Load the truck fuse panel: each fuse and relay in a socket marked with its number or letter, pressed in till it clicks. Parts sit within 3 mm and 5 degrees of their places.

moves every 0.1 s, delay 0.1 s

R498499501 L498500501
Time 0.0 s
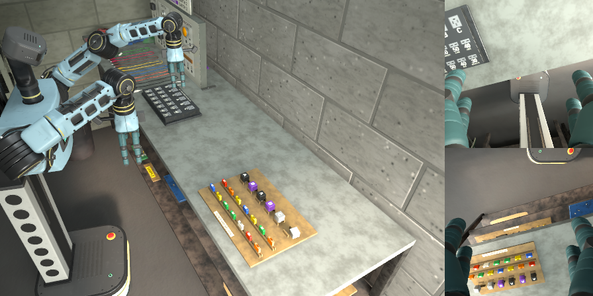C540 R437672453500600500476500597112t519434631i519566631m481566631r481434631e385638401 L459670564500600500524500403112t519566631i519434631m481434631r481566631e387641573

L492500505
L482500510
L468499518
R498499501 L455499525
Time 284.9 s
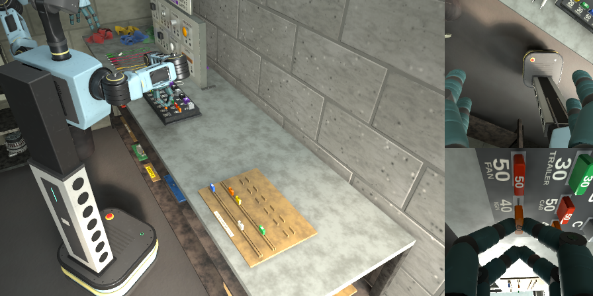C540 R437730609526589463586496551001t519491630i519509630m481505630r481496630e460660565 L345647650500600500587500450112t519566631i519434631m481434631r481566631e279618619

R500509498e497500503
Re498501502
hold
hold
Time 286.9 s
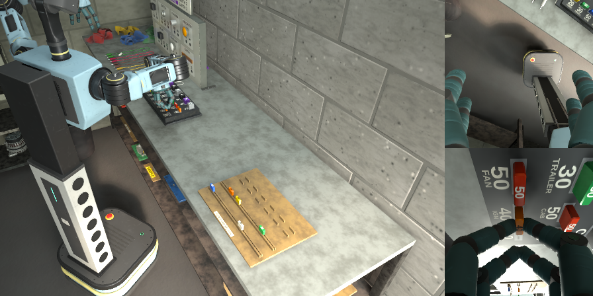C540 R437733609526590464586496551001t518492629i519509630m481505630r481496630e460661565 L345647650500600500587500450112t519566631i519434631m481434631r481566631e279618619

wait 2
Rt500523487i500465476m500468476r500532475
R500500499t500508497i500487494m500488494r500512494
Rt500499500i500501500m500501500r500499500
R500498499t500497500i500503500m500503500r500497500
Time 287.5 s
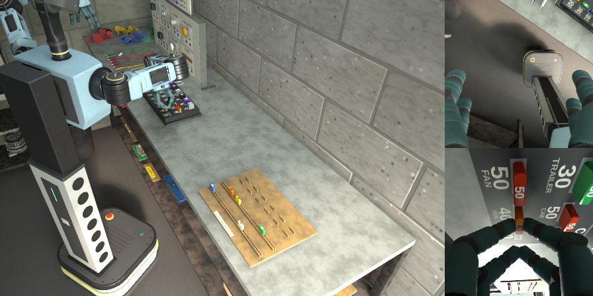C540 R437733609526589463586496551004t518491630i519511631m481506630r481495630e460661566 L344647650500600500587500450112t519566631i519434631m481434631r481566631e279618619

R500492498t500495500i500505500m500505500r500495500
R501485497t500487500i500512500m500514500r500485500
R506478491t500488501
R513474482t500493501i500507500m500511500r500489500
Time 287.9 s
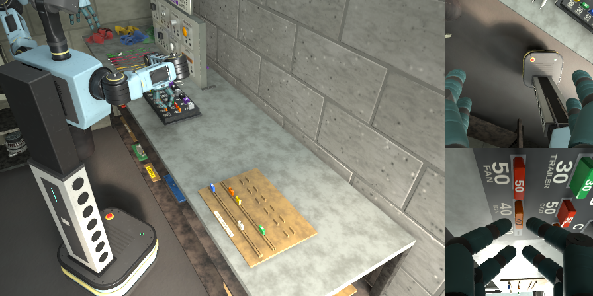C540 R438729608526589464586496551025t518479630i519520631m481517630r481483631e461659565 L345647650500600500587500450112t519566631i519434631m481434631r481566631e279618619

R524477468m500506500r500494500
R533483455e533486458
R539490446e535489449
R542495442e532492444
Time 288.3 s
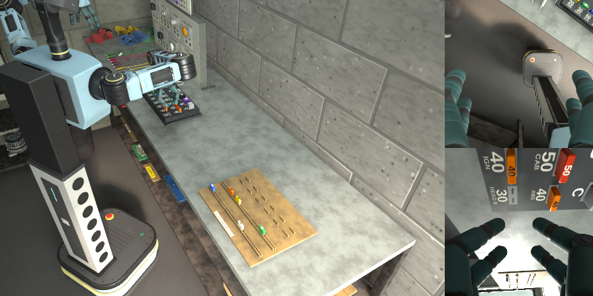C540 R447723596526590464586495551029t518478631i519523631m481523630r481478631e471654552 L345647650500600500587500450112t519566631i519434631m481434631r481566631e279617619

R542498440498500501500e529495438
R542500439
R541500439
R540501438499501500500
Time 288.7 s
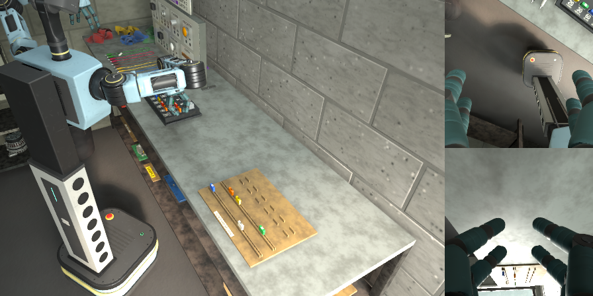C540 R461722577525590464586497551029t518478631i519523631m481523631r481477631e480653530 L345647649500600500587500450112t519566631i519434631m481434631r481566631e279618619

R540501438
R539500438
R539500438
R538500437498500500500
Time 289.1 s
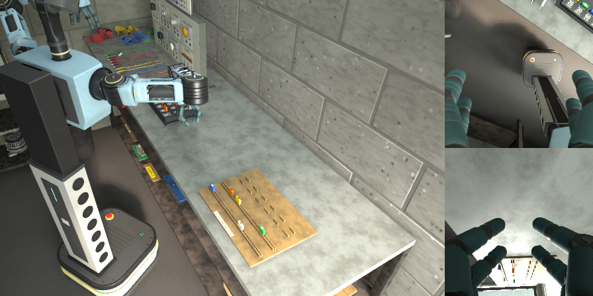C540 R475722557525590464586497551029t518478631i519523631m481523631r481477631e482656505 L345647649500600500587500450112t519566631i519434631m481434631r481566631e279618619

R538500437
R537500436
R537500436
R536500436e463514443
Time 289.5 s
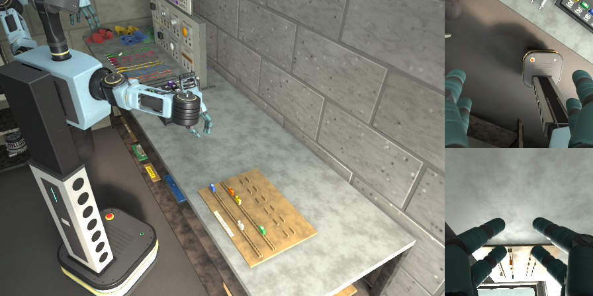C540 R488722536524590463586498551029t518478631i519523631m481523631r481477631e473660481 L345647649500600500587500450112t519566631i519434631m481434631r481566631e279618619

R536500436
R535500435499500500500
R535501435
R535500434e464507470
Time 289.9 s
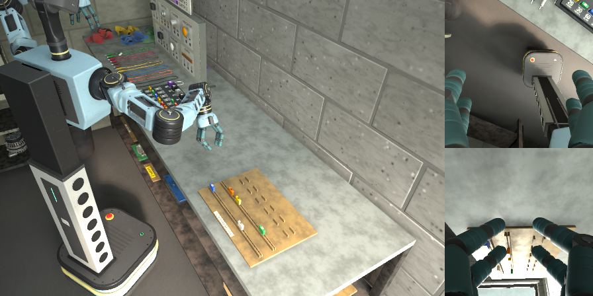C540 R500723515524590463586498551029t518478631i519523631m481523631r481477631e460664465 L345647649500600500587500450112t519566631i519434631m481434631r481566631e279617619

R534500434498501500500
R533500433
R533499433
R533499433e477500486
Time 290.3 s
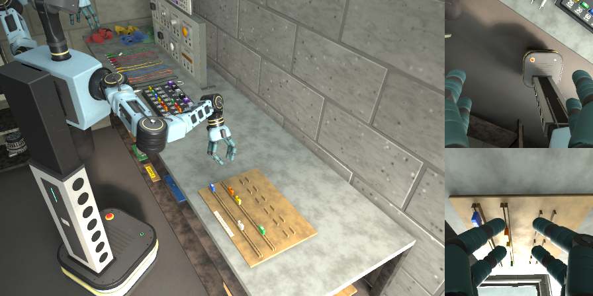C540 R512723494523590462587499550029t518478631i519523631m481523631r481477631e450664457 L345647649500600500587500450112t519566631i519434631m481434631r481566631e279618619

R532499433e482501490
R531500433e487501493
R530500432e491499495
R530500432e497498498
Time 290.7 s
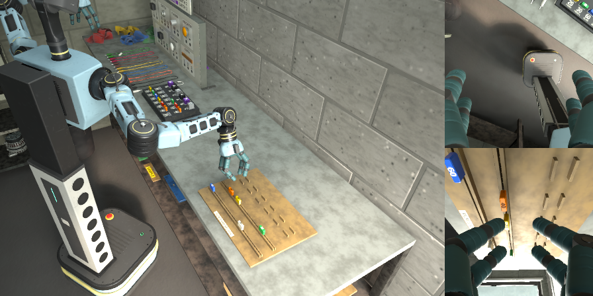C540 R523723472523590462587499550029t518478631i519523631m481523631r481477631e446665454 L345647649500600500587500450112t519566631i519434631m481434631r481566631e279617619

R529499432e500500500
R529499432e506500503
R528499432499500499500e512502506
R527500433498500500500
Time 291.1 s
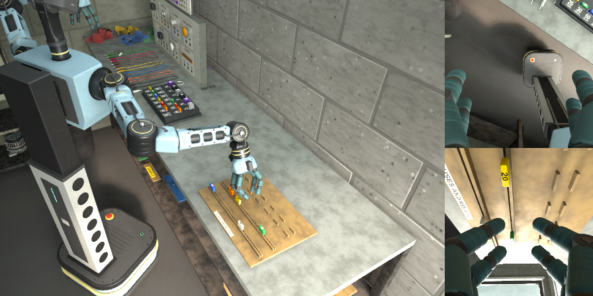C540 R533723450522590462587499550029t518478631i519523631m481523631r481477631e447665455 L345647649500600500587500450112t519566631i519434631m481434631r481566631e279617619

R524503438
R521508445
R517513456
R512516467
